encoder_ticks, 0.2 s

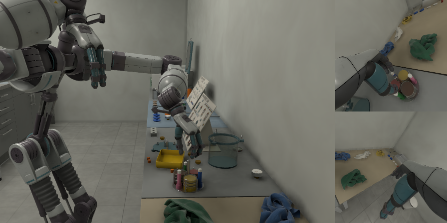R joints 126 81 -72 139 80 -115 90, 460 -387 1298, -1 1 -100, 75 -67 -1, 119, tips 21 -14 152, 30 130 154, 6 130 155. L joints 103 35 -102 112 42 -57 68, 684 -28 949, 5 -2 -100, -91 42 -5, 48, tips 22 -23 153, 34 -90 154, 9 -92 154. Torso joints 506. Base. Camera 953 -1176 1417, -29 93 -24, 95 30 1
3481,2971,1228,3629,2954,744,3069,119,21,-14,152,30,130,154,6,130,155,3225,2450,889,3322,2524,1394,2827,48,22,-23,153,34,-90,154,9,-92,154,506,0,0,2048

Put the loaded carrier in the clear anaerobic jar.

3482,2971,1228,3629,2954,744,3069,119,21,-14,152,30,130,154,6,130,155,3224,2446,889,3317,2526,1399,2821,41,22,-27,153,34,-87,154,9,-87,154,506,0,0,2048
